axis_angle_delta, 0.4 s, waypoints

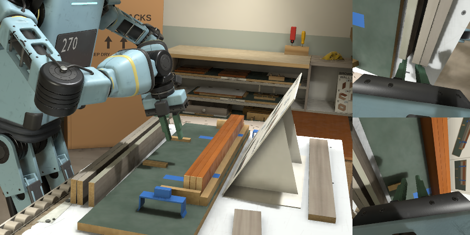R 446 -116 105, 25 15 -96, 97 -1 25, 24. L 302 249 40, 23 -4 -97, -97 -2 -23, 23. Base. Camera 799 -1407 494, -25 94 -25, 96 27 5

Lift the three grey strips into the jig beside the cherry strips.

right position: -4.6 -8.4 1.7; rotation: 0.57 0.80 0.18 6.7; gripper: 8.5
left position: 0.0 0.5 5.4; rotation: -0.97 0.08 -0.21 15.0; gripper: 6.1
base: 0.0 0.0 0.0
